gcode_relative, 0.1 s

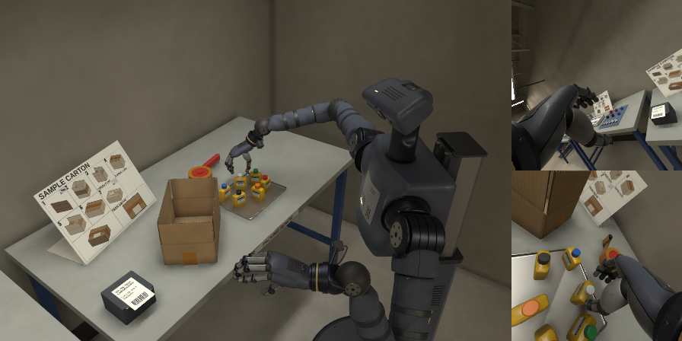R 501 -555 104, 0 0 -100, 100 0 0, 48, tips 15 16 125, 21 78 125, 4 79 125, -13 78 122, -27 80 109. L 468 310 362, 73 -16 -67, -65 14 -75, 72, tips 15 -3 125, 21 -90 126, 4 -90 126, -12 -91 122, -27 -91 108. Base. Camera 474 991 1088, -2 -84 -54, -100 4 -2

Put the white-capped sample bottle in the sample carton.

T1 G91 G1 X-0.4 Y-0.2 Z-7.3 A0.0 B0.0 C0.0 S39.5
T1 M100 (thumb) 0.3 2.3 -0.1
T1 M100 (index) 0.0 -1.5 -0.2
T1 M100 (little) 0.0 -2.1 0.0
T2 G91 G1 X0.0 Y0.0 Z0.0 A0.0 B0.0 C0.0 S72.5
